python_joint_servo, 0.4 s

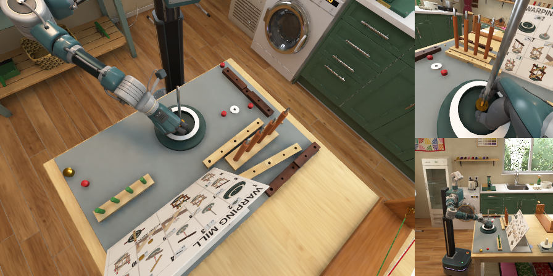R joints 87 66 -107 104 97 -29 18, 527 -170 47, -15 39 -91, 94 34 0, 24, tips 16 27 124, 24 66 125, 6 66 125, -10 42 56, -22 42 51. Torso joints 719. Base. Camera 882 -275 726, -35 24 -91, 40 91 9
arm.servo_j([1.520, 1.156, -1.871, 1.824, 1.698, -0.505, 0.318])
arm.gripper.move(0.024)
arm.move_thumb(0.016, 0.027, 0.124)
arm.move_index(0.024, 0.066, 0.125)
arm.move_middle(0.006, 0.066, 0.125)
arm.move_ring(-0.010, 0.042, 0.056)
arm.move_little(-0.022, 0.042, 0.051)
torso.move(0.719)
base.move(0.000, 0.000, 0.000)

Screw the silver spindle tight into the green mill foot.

arm.servo_j([1.367, 1.207, -1.717, 2.025, 0.882, -0.637, 1.338])
arm.gripper.move(0.009)
arm.move_thumb(0.016, 0.043, 0.119)
arm.move_index(0.023, 0.059, 0.123)
arm.move_middle(0.006, 0.057, 0.122)
arm.move_ring(-0.010, 0.043, 0.056)
